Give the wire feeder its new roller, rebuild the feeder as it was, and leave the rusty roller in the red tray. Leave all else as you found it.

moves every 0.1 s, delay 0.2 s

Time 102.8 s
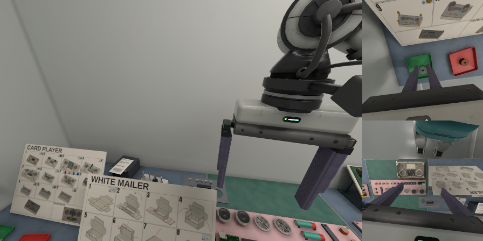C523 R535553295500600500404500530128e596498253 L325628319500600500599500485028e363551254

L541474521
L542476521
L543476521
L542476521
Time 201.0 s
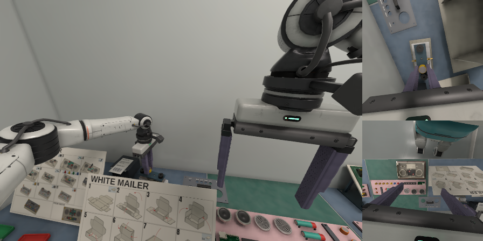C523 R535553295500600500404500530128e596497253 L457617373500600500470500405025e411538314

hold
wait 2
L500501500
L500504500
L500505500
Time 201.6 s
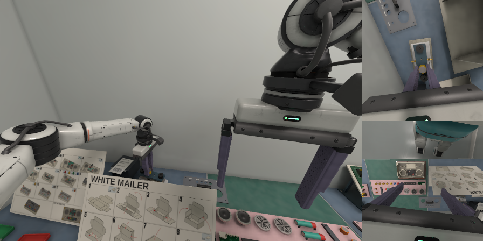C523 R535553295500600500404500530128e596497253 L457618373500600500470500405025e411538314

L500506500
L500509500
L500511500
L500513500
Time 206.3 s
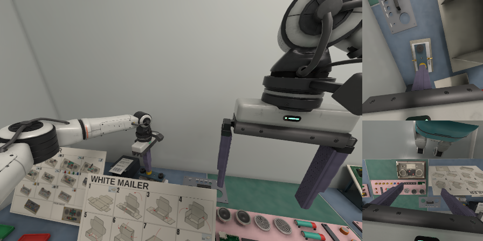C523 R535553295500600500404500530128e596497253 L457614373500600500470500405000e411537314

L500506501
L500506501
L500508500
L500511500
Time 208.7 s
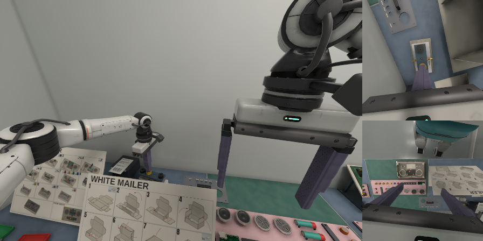C523 R535553295500600500404500530128e596497253 L457614373500600500470500405000e411537314

hold
L500500500500500500538
hold
hold
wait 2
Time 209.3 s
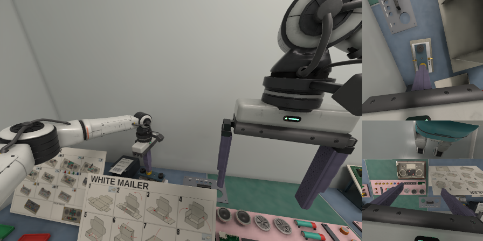C523 R535553295500600500404500530128e596497253 L457614373500600500470500405001e411537314

hold
hold
hold
L499505499500501500500
L499510499500502500500
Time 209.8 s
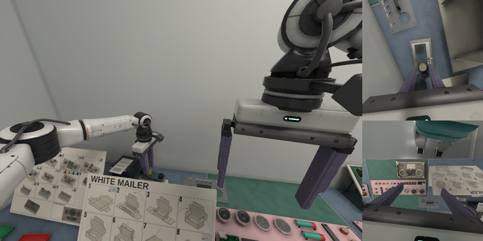C523 R535553295500600500404500530128e596497253 L457614373500600500470500405038e411537314

L499511500
L500508500499500500462
L500504500
hold
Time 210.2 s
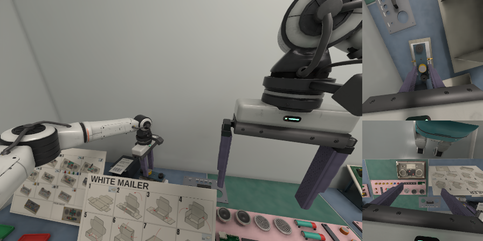C523 R535553295500600500404500530128e596497253 L457618373500600500468499405038e411539314

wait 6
L499500500
hold
hold
L499499499
L499498499
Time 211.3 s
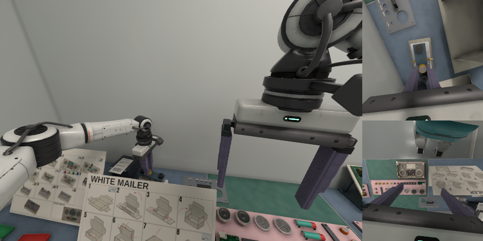C523 R535553295500600500404500530128e596497253 L457618373500600499468499405025e411539314

hold
hold
hold
L500500499
hold
hold
hold
L500500500
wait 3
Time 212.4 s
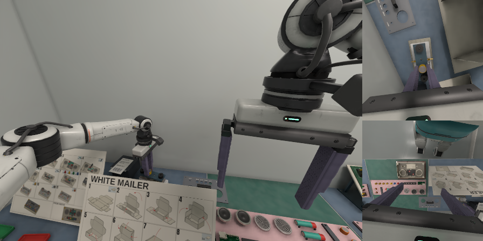C523 R535553295500600500404500530128e596497253 L457618373500600499468499405025e412539314

L499499500500500500520
L499498499
hold
hold
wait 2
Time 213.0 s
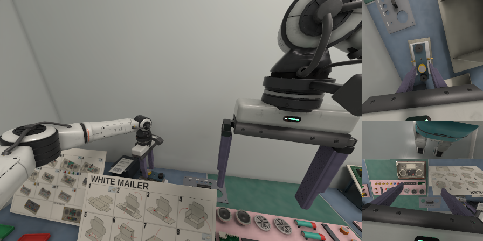C523 R535553295500600500404500530128e596497253 L457618372500600499468499405045e411539314

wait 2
L500491500
L500481500
L500472500
L500466500
L500462500
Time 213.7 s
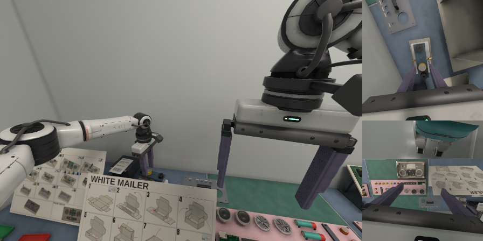C523 R535553295500600500404500530128e596497253 L457612372500600499468499405045e411536314

L500462498
L498466489500500500500
L497473479
L495482470
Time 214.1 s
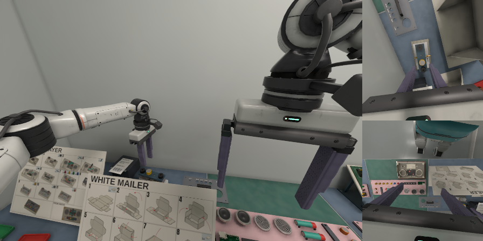C523 R535553295500600500404500530128e596497253 L456596372500600500468500405045e409530312

L495490466
L496495472
L497497481
L499499491e495496496
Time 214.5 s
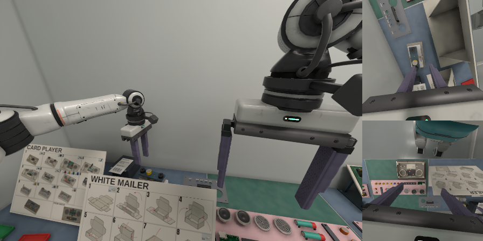C523 R535553295500600500404500530128e596498253 L455589359500600500468500405045e399528307

hold
hold
hold
L500500500
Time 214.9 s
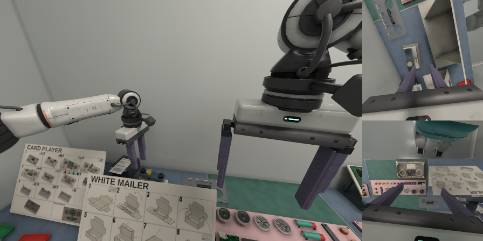C523 R535553295500600500404500530128e596498253 L454588355500600500468500405045e398527306

hold
hold
hold
hold
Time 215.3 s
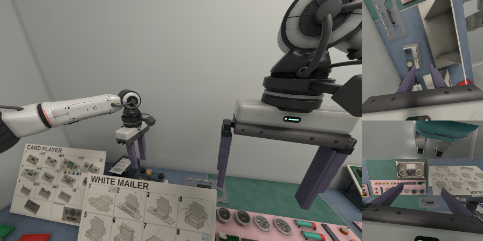C523 R535553295500600500404500530128e596498253 L454588355500600499468500405045e398527306

hold
hold
hold
hold
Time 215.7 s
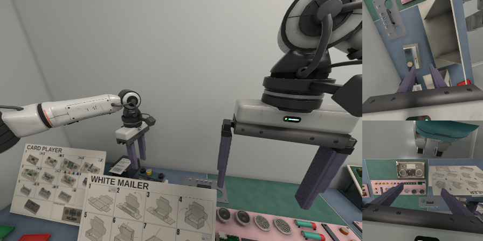C523 R535553295500600500404500530128e596498253 L454588355500600499468500405045e398527306

done
